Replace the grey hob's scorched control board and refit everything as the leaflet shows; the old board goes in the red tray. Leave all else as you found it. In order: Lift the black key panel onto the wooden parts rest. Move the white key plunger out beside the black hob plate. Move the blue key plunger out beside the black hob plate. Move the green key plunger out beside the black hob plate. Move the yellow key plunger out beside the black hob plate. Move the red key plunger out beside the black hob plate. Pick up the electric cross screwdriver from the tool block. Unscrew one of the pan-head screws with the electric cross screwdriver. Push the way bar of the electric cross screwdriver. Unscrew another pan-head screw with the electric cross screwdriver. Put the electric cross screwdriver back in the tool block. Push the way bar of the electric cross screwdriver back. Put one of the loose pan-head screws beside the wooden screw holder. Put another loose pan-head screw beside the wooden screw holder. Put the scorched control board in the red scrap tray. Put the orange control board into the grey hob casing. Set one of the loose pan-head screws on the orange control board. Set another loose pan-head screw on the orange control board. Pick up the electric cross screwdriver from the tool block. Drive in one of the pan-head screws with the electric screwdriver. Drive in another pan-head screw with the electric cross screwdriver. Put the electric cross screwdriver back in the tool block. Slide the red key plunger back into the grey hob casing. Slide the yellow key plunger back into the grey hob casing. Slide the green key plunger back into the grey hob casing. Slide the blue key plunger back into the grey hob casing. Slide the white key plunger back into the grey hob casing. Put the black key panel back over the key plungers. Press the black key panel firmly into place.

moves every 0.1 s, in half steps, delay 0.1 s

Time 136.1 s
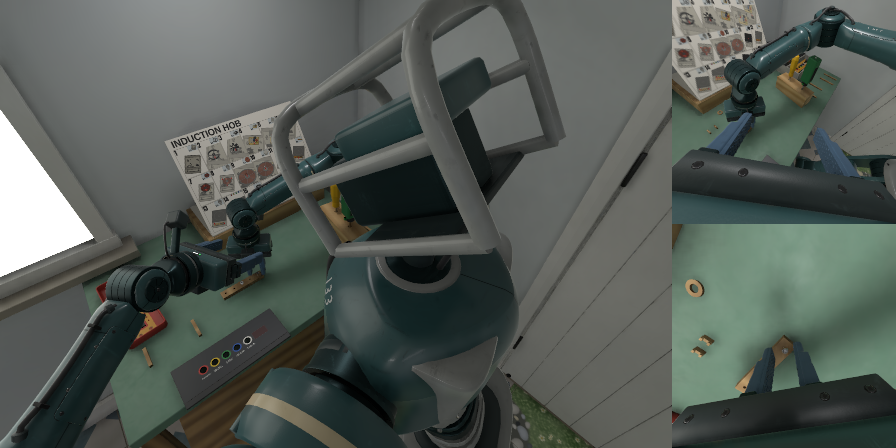C543 R438686400500600500600500506022e504610431 L448619361537549579591500458086e413607245

R500500500
hold
hold
hold
R500500500500498500483
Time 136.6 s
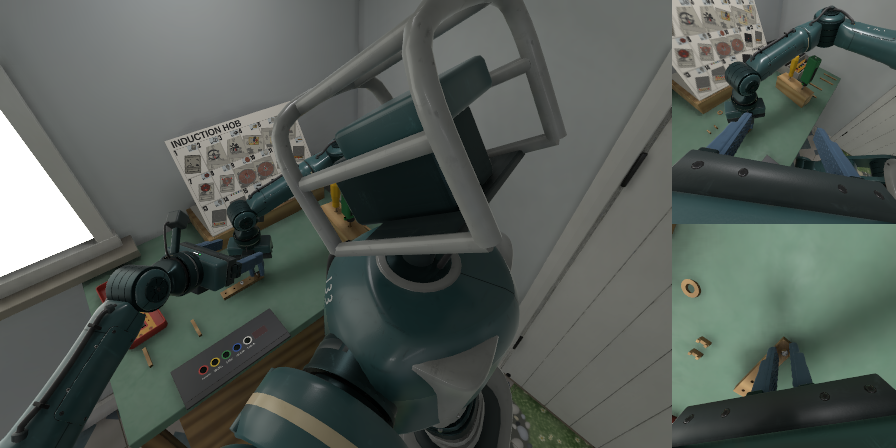C543 R438686400500600500600500506017e504609431 L448619361537549579591500458086e413606245

hold
hold
hold
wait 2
R500492500
